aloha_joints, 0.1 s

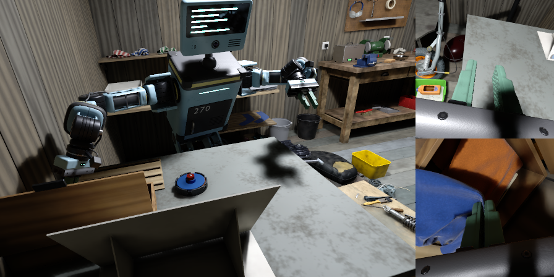R joints 135 74 -103 74 -115 81 -43, 536 -694 128, 18 -47 -86, 64 -61 47, 3. L joints 119 48 -72 114 -129 63 52, 633 163 264, 83 -29 -47, -33 -94 1, 22. Torso joints 359. Base. Camera 1261 -553 558, -83 38 -42, 44 89 -7
[2.082, 0.844, -1.255, 1.990, -2.260, 1.107, 0.916, 0.20, 2.355, 1.287, -1.793, 1.283, -2.002, 1.418, -0.742, 0.02, 0.359, 0.000, 0.000, 0.000]

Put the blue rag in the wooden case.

[2.082, 0.844, -1.255, 1.989, -2.260, 1.106, 0.915, 0.20, 2.333, 1.269, -1.797, 1.238, -2.010, 1.372, -0.760, 0.00, 0.359, 0.000, 0.000, 0.000]
